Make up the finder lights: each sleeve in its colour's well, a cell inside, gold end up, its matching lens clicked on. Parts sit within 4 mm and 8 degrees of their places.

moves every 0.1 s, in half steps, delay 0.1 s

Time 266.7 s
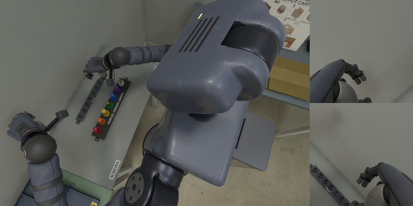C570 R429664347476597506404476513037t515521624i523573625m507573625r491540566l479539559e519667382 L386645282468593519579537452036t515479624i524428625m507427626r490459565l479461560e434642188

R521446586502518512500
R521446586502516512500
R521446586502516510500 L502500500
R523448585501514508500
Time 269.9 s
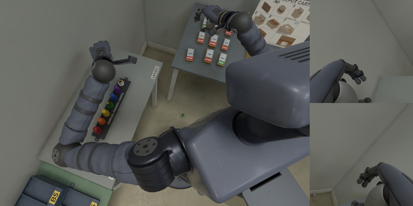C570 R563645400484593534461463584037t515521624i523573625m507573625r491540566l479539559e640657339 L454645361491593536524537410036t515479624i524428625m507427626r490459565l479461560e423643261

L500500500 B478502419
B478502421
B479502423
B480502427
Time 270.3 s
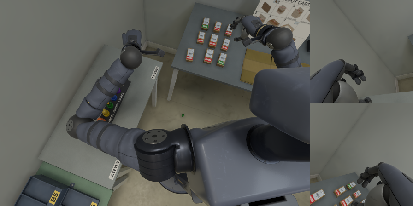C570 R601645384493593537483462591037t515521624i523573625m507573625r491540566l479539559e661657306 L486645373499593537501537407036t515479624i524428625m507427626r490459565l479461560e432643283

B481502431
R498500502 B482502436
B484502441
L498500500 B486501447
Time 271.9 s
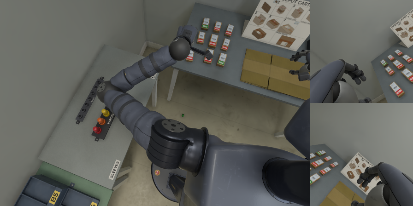C570 R648645344507593537517463591037t515521624i523573625m507573625r491540566l479539559e676657250 L537645375513593535467537413036t515479624i524428625m507427626r490459566l479461560e453642311

hold
hold
hold
B503500500
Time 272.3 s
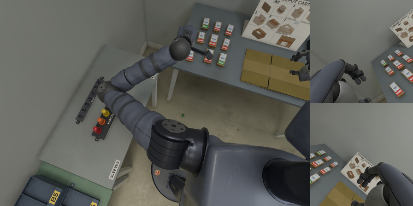C570 R648645344507593537517462591037t515521624i523573625m507573625r491540566l479539559e676657250 L537645375513593535467537413036t515479624i524428625m507427626r490459565l479461560e453642311

B512500500
B526500499
B539500495
B550499491
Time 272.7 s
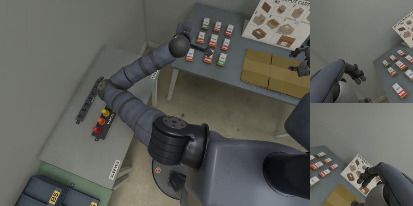C570 R649644357507592537516462591037t515521624i523573625m507573625r491540566l479539559e678657261 L538644386513593535468538413036t515479624i524428625m507427626r490459565l479461560e454642319

B557499492
B561499493
B560498495
B555498495
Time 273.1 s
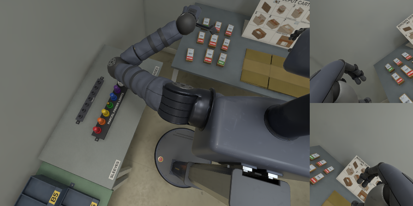C570 R657645379507593537517463591037t515521624i523573625m507573625r491540566l479539559e685657285 L546645410513593535467537413036t515479624i524428625m507427626r490459565l479461560e462642345

B547498498
B536499500
B523499500
B509499501
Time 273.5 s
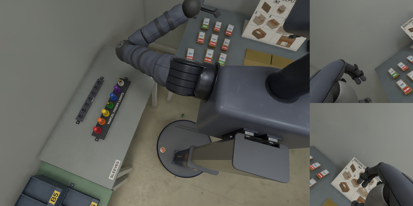C570 R663645396507593536518463591037t515521624i523573625m507573625r491540566l479539559e690657300 L552645427513593534467537413036t515479624i524428625m507427626r490459566l479461560e467642362

B501499505
B498499513
B499499520
B500499527
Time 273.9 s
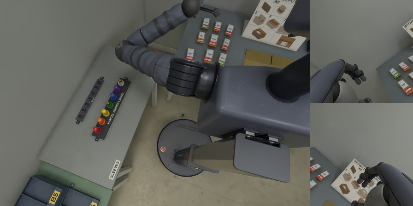C570 R659644396506593537515462591037t515521624i523573625m507573625r491540566l479539559e689657303 L547644424512593535469537412036t515479624i524428625m507427626r490459566l479461560e465642359

R499502508 L499504506 B500499533
L498502502 B500499540
B500499545
R497498494 B500499551
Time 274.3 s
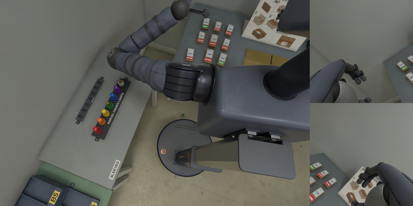C570 R645645406502593537504463593037t515521624i523573625m507573625r491540566l479539559e685657317 L530645421508593536480537409036t515479624i524428625m507427626r490459566l479461560e456642346

R498500498 L498498498 B500499556
B500499561
R498500502 L498502502 B500499566
B500499571
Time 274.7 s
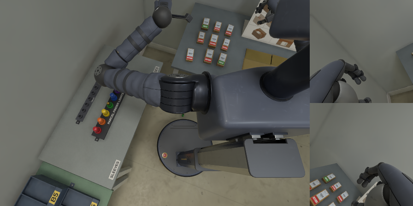C570 R616645419494593537485463591037t515521624i523573625m507573625r491540566l479539559e676658337 L501645410500593537499537407036t515479624i524428625m507427626r490459566l479461560e445642324

R498498498 L497500496 B500499574
B500499577
B500499579
B501498582
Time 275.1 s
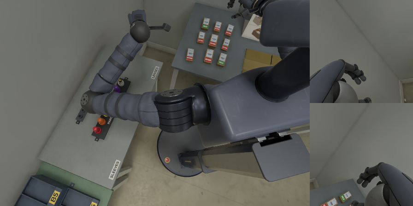C570 R586644425487593535466463586037t515521624i523573625m507573625r491540566l479539559e659658360 L475645393493593536518537409036t515479624i524428625m507427626r490459566l479461560e438641294

B501498583
B500498585
B500498585
B501498584
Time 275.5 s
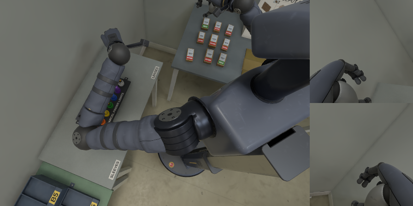C570 R548645425478593530446463575037t515521624i523573625m507573625r491540566l479539559e635658380 L449645365484593533540537416036t515479624i524428625m507427626r490459566l479461560e438641259

L500498498 B501498582
B501498581
B501498579
B501498577
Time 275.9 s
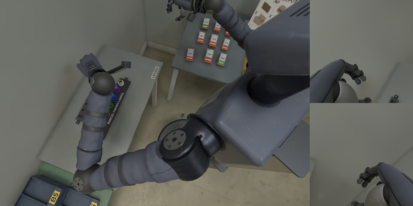C570 R513645415471593524429463560037t515521624i523573625m507573625r491540566l479539559e608657393 L431645333476593529559537429036t515479624i524428625m507427626r490459566l479461560e446641228

B501498573
B501498569
B501498564
L502500502 B501498559
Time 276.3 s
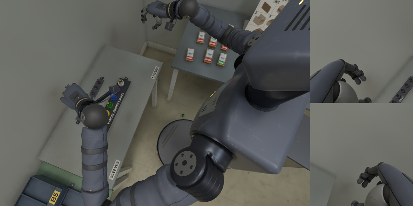C570 R485644399467593518418463543037t515521624i523573625m507573625r491540566l479539559e583657398 L423645302471593523573537443036t515479624i524428625m507427626r490459566l479461560e460641203

B501498554
R502500502 B502498549
L500498502 B502498543
B501498537
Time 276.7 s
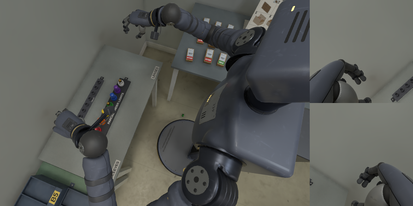C570 R468644385465593513413462531037t515521624i523573625m507573625r491540566l479539559e565657399 L421645280468593518581537454036t515479624i524428625m507427626r490459566l479461560e472641187

L500500502 B501498530
L502500502 B501498522
R502500502 B501498516
R503500504 L501500504 B501498509
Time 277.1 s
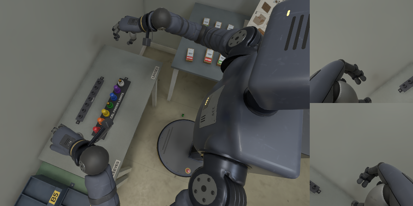C570 R460644377464593510410462524037t515521624i523573625m507573625r491540566l479539559e556657398 L421645269466593516584537461036t515479624i524428625m507427626r490459566l479461560e479642180

B498498502
B490498500
B478498498
B465498492
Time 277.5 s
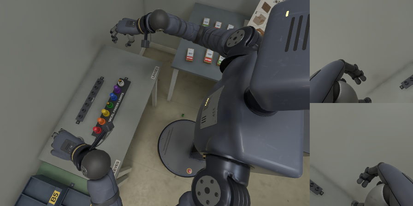C570 R461645374464593509410463522037t515521624i523573625m507573625r491540566l479539559e557657397 L424646265467593515585536463036t515479624i524428625m507427626r490459566l479461560e485642177

B454499486
B446500486
B440500487
B437501489
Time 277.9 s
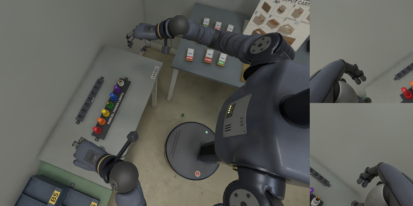C570 R484644367464593509410462522037t515521624i523573625m507573625r491540566l479539559e579657390 L447645258466593515585537462036t515479624i524428625m507427626r490459566l479461560e506642170

B436501489
B438501490
B443502492
B450502492
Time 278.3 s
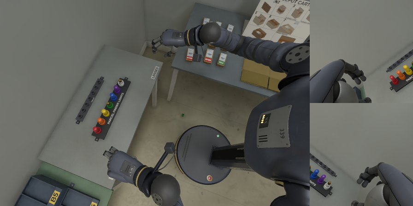C570 R514644358463593510410462523037t515521624i523573625m507573625r491540566l479539559e606657381 L475644250466593516584537461036t515479624i524428625m507427626r490459566l479461560e530642163

B460502495
B471502497
B483502498
hold
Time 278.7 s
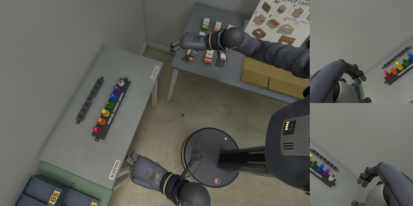C570 R525644356463593510411462524037t515521624i523573625m507573625r491540566l479539559e620657377 L486644248466593516584538461036t515479624i524428625m507427626r490459566l479461560e542642159

hold
hold
hold
hold
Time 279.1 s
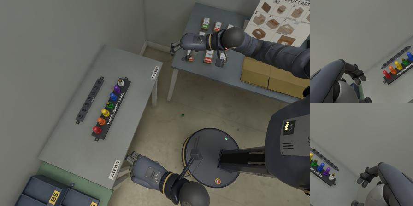C570 R524645356464593510410463524037t515521624i523573625m507573625r491540566l479539559e620657377 L484645248467593516584537461036t515479624i524428625m507427626r490459566l479461560e542642159

hold
hold
hold
hold
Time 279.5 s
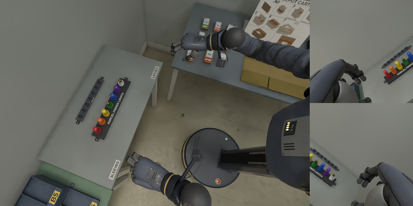C570 R524644356464593510410462524037t515521624i523573625m507573625r491540566l479539559e620657377 L485645248466593516584537461036t515479624i524428625m507427626r490459566l479461560e542642159

hold
Re497508492 B500500500
Re485530470
Re476546451
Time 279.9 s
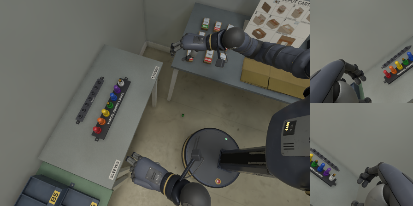C570 R524644356464593510410462524037t515521624i523573625m507573625r491540566l479539559e619660374 L485645248466593516584537461036t515479624i524428625m507427626r490459566l479461560e542642159

Re471550442
Re470546436
Re468540434
Re465536432
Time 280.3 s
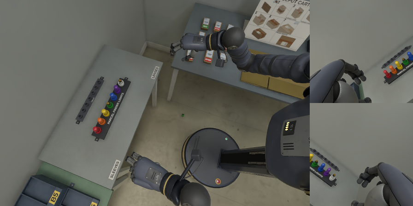C570 R524644356464593509410462524037t515521624i523573625m507573625r491540566l479539559e613670360 L485645248466593516584537461036t515479624i524428625m507427626r490459566l479461560e542642159

Re465532430
Re474520449
hold
hold
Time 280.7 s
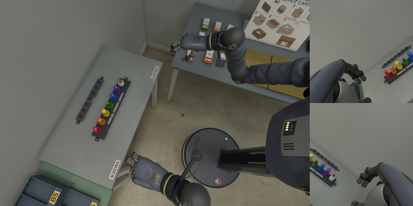C570 R524645356464593510410463524037t515521624i523573625m507573625r491540566l479539559e608675350 L485645247466593516584537461036t515479624i524428625m507427626r490459566l479461560e542642159

hold
hold
R500504500 L500506500
R500514500e500514498 L500514500e500514500
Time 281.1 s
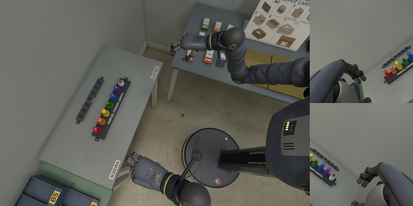C570 R524645356464593510410462524037t515521624i523573625m507573625r491540566l479539559e608675350 L485645248466593516584537461036t515479624i524428625m507427626r490459566l479461560e543642159

R500524500e498526498 L500524500e498526500
R500532500e496534501 L500530500e498534500
R500538500e498538500 L500536500e500538500
R500546500e504544499 L500546500e502542500
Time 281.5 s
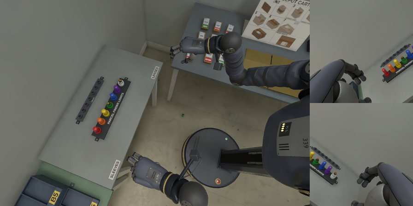C570 R524653356464593510410463524037t515521624i523573625m507573625r491540566l479539559e608682350 L485653248466593516584537461036t515479624i524428625m507427626r490459566l479461560e542649159

R500552500e508546497 L500552500e504546497
R500550500e506546497 L500550500e504546497
R500542500e500542500 L500542500e502542500
R500538500e498540500 L500540500e500540500
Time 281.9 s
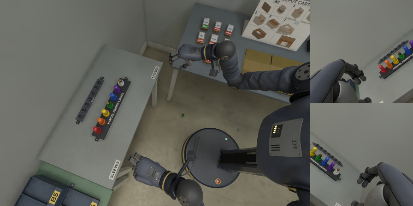C570 R524662356464593510410463524037t515521624i523573625m507573625r491540566l479539559e609692349 L485663248466593516584537461036t515479624i524428625m507427626r490459566l479461560e543658159

R500540500e500540500 L500540500e500540500
R500542500e502542500 L502542500e502542500
R500540500e500540500 L502540500e500540500
R500536500e498540500 L500536500e498540500
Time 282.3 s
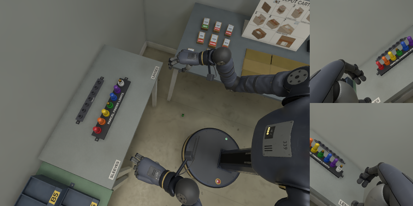C570 R524672356464593510410462524037t515521624i523573625m507573625r491540566l479539559e609701349 L485673248466593516584537461036t515479624i524428625m507427626r490459566l479461560e543667159

R500540500e500540500 L500540500e500540500
R500540500e500540500 L500540500e500540500
R502538500e500540500 L500538500e500540500
R502536500e498538500 L500536500e498538500
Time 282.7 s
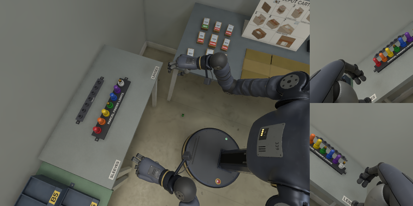C570 R524680356464593510410463524037t515521624i523573625m507573625r491540566l479539559e609709349 L485680248466593516584537461036t515479624i524428625m507427626r490459566l479461560e543676159

R500538500e498540500 L500538500e498540500
R500540500e500542500 L500542500e500542500
R500544500e502542500 L500544500e502542500
R500540500e500540500 L500540500e500540500
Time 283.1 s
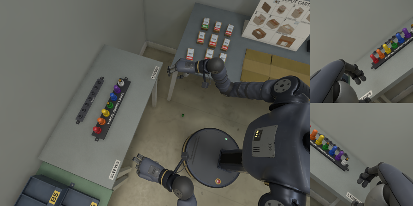C570 R524690356464593510410463524037t515521624i523573625m507573625r491540566l479539559e609718349 L485690248466593516584537461036t515479624i524428625m507427626r490459566l479461560e543685159

R500540500e500540500 L500538500e500540500
R500538500e498540502 L500536500e498538500
R500540500e500542500 L500542500e500542500
R500540500e500540500 L500540500e500542500
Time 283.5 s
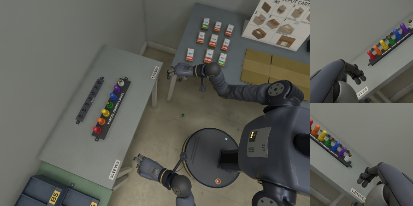C570 R524698356464593510410462524037t515521624i523573625m507573625r491540566l479539559e609727349 L485698248466593516584537461036t515479624i524428625m507427626r490459566l479461560e543694159

R500540500e500540500 L502540500e500540500
R500540500e500540500 L502538500e500540500
R500540500e500540500 L500540500e500540500
R500540500e500540500 L500540500e500540500
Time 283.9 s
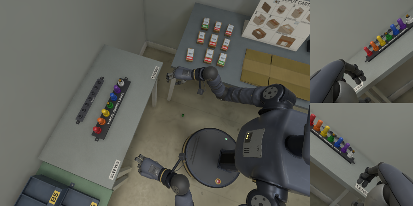C570 R524706356464593510410462524037t515521624i523573625m507573625r491540566l479539559e609736349 L485707248466593516584537461036t515479624i524428625m507427626r490459566l479461560e543703159

R500538500e498540500 L500538500e498540500
R502532500e494538503 L500532500e496538501
R502524500e491532505 L500524500e494532503
R500516500e494520503 L500516500e498522500
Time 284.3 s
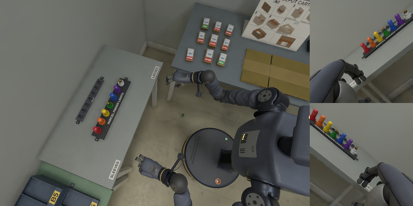C570 R524714356464593510410462524037t515521624i523573625m507573625r491540566l479539559e608744350 L485714248466593516584537461036t515479624i524428625m507427626r490459566l479461560e542711159

R500508500e498508500 L500508500
hold
hold
hold
hold
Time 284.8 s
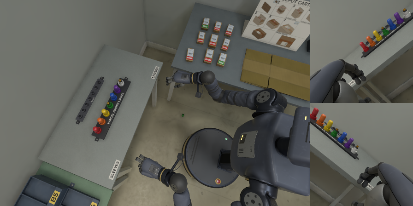C570 R524714356464593510410463524037t515521624i523573625m507573625r491540566l479539559e607745350 L485715248466593516584537461036t515479624i524428625m507427626r490459566l479461560e542712159

R500504500 L500504500
R500512500e502510500 L502512500e500510500
R500520500e500522500 L502520500e500520500
R500528500e498530500 L500528500e498530500
R500536500e498536500 L498534500e498536500
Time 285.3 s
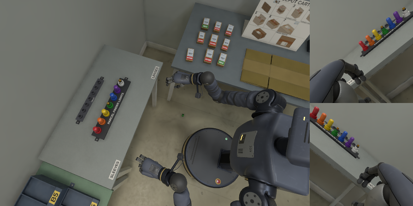C570 R524718356464593510410462524037t515521624i523573625m507573625r491540566l479539559e608749350 L485719248466593516584537461036t515479624i524428625m507427626r490459566l479461560e542716159

R500544500e502542500 L500544500e500542500
R500550500e508546497 L500550500e504546497
R500550500e508546497 L500550500e504544497
R500548500e506544497 L500548500e502544500
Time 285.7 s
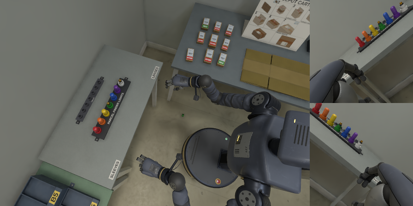C570 R524728356464593510410463524037t515521624i523573625m507573625r491540566l479539559e609758349 L485728248466593516584537461036t515479624i524428625m507427626r490459566l479461560e543725159

R500542500e502542500 L500544500e502542500
R500538500e498540500 L500538500e498540500
R500538500e498540500 L500538500e498540500
R500540500e500542500 L502540500e500542500
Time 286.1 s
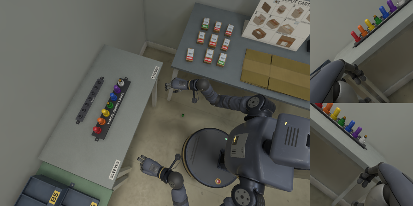C570 R524737356464593510410463524037t515521624i523573625m507573625r491540566l479539559e609767349 L485737248466593516584537461036t515479624i524428625m507427626r490459566l479461560e543734159

R500540500e500540500 L502540500e500542500
R500542500e502542500 L500542500e500540500
R500540500e500540500 L500540500e500540500
R500540500e500540500 L500538500e500540500
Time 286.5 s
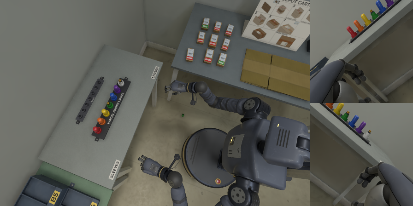C570 R524746356464593510410462524037t515521624i523573625m507573625r491540566l479539559e609776349 L485746248466593516584537461036t515479624i524428625m507427626r490459566l479461560e543743158

R502538500e500540500 L500538500e498540500
R502540500e500542500 L500542500e500540500
R500540500e500540500 L500540500e500540500
R500538500e500538500 L500538500e500540500
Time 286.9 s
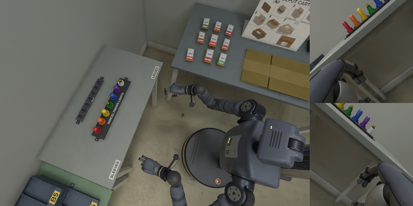C570 R524755356464593510410462524037t515521624i523573625m507573625r491540566l479539559e609785349 L485755248466593516584537461036t515479624i524428625m507427626r490459566l479461560e543752159

R500540500e502540500 L500540500e500540500
R500540500e500540500 L500540500e500540500
R500540502e500540500 L500540500e500540500
R500538500e500540500 L500538500e500540500
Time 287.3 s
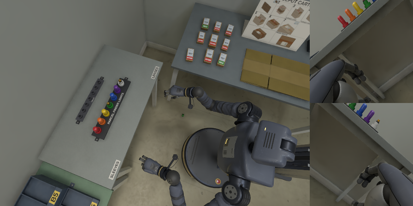C570 R524763356464593510410462524037t515521624i523573625m507573625r491540566l479539559e609794349 L485764248466593516584537461036t515479624i524428625m507427626r490459566l479461560e543761159

R500540500e500540500 L500538500e500540500
R500538500e498540502 L500538500e498538500
R500540500e500542500 L500542500e500540500
R500540500e500540500 L502540500e500540500
